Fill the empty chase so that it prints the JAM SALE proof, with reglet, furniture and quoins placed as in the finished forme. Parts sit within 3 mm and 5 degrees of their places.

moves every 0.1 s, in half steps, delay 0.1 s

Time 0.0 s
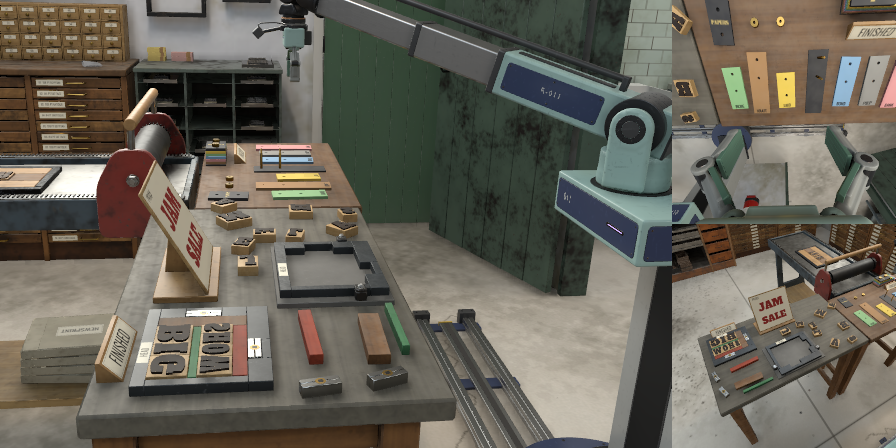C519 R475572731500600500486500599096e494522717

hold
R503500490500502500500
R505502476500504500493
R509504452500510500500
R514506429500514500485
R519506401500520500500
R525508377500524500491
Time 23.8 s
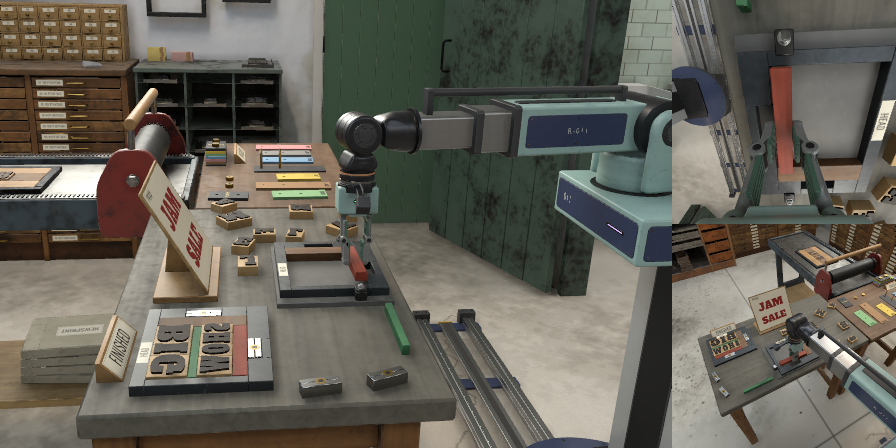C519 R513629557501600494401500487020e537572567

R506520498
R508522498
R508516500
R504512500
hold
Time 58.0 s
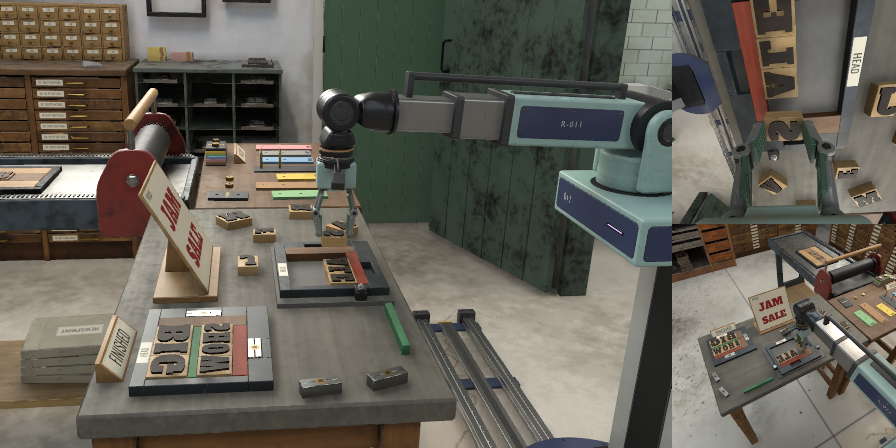C519 R503622571500600500400500490047e528566576

hold
hold
hold
hold
R500510500
R500518500
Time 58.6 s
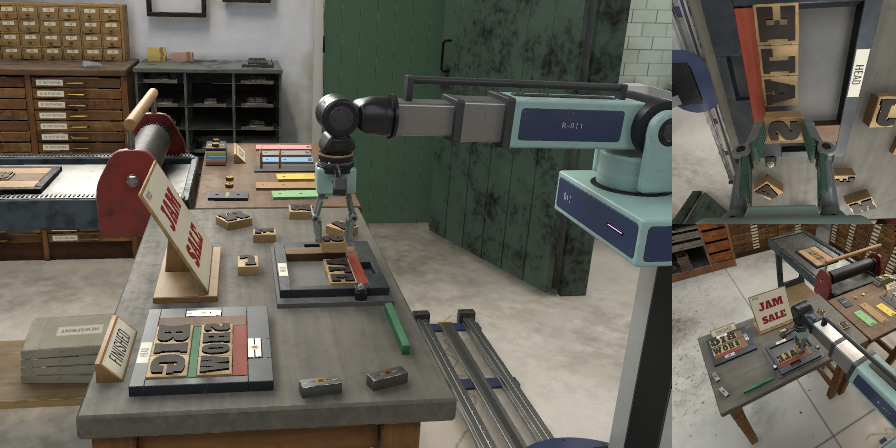C519 R503623570500600500401500488047e528567575

R500520496
R502516494
R502516494
R502518498
R504522500
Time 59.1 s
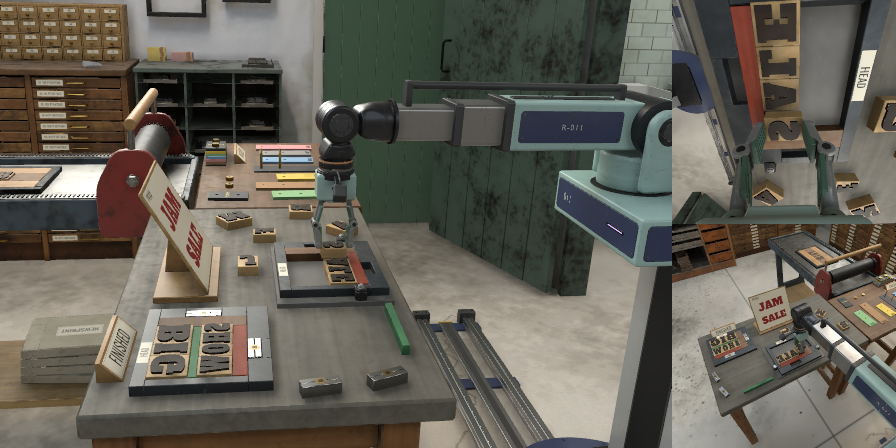C519 R503626569500600500401500488047e528570575

R506524500
R506522500
R504516500
R502510500
hold
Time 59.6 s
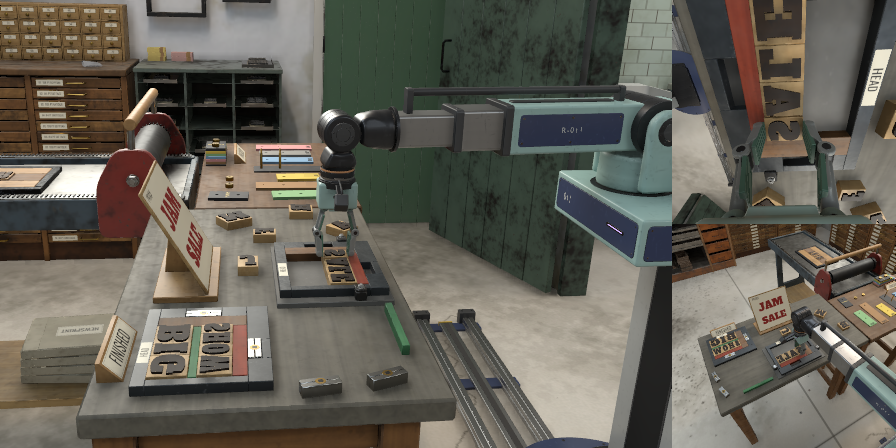C519 R504630569500600500401500488047e529573575

hold
hold
R502500500500500500510
R502500500500500500506
hold
hold
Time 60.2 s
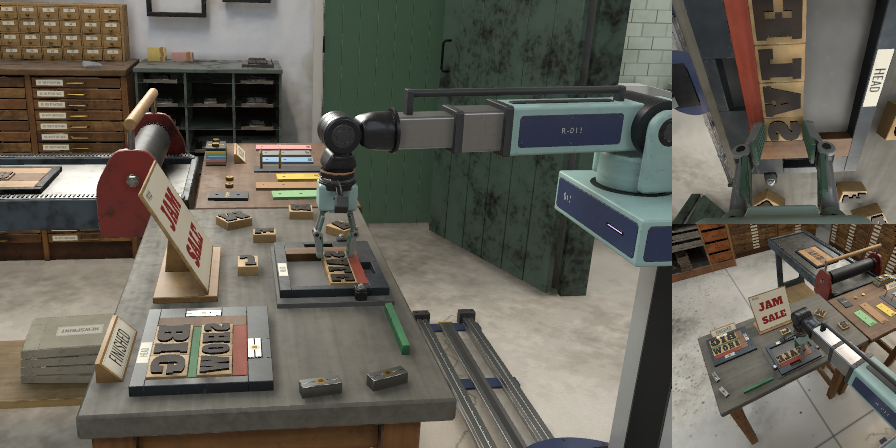C519 R504631569500600500401500488051e529574575

hold
hold
R500486500
R500472496500500500494
R507460476
R519456453500500500489
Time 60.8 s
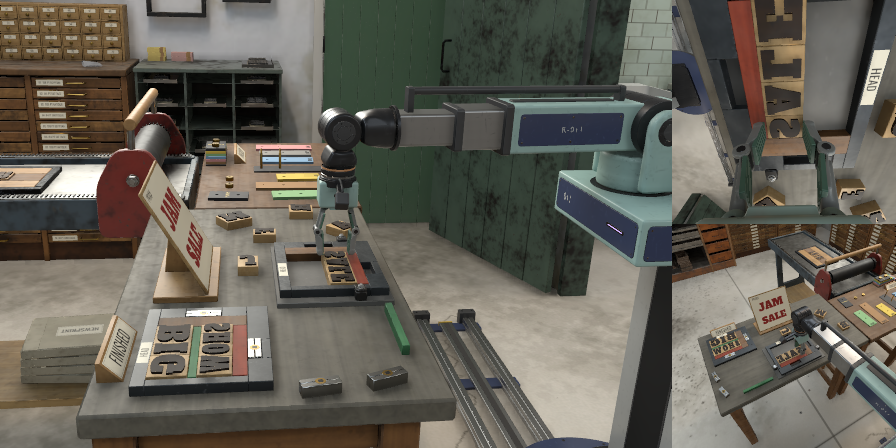C519 R504629569500600500401500488047e529572575

R530460420
R540470396500500500490
R547482380
R549492375
R551496373
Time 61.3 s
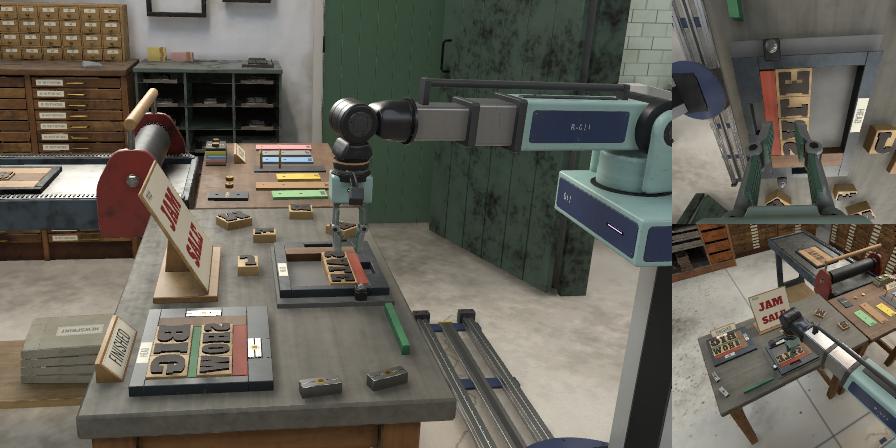C519 R511622552499600501401500488026e534567562

R551500371
R551502371
R551504371
R551508371
R549512373
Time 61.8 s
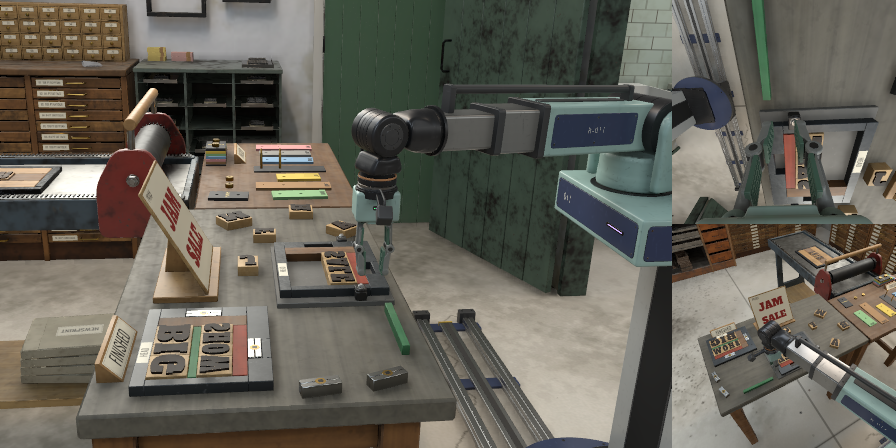C519 R521622527499600501401499488026e542566541

R544518386
R535522406498502498500
R526522435
R516522459
R509514478
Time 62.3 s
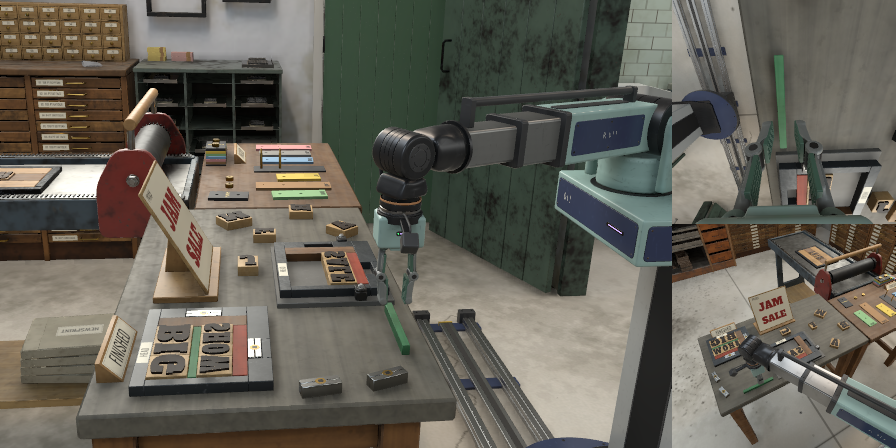C519 R528626508500600500401500489026e548569523

R505508490
hold
hold
hold
R500516500
R500530498
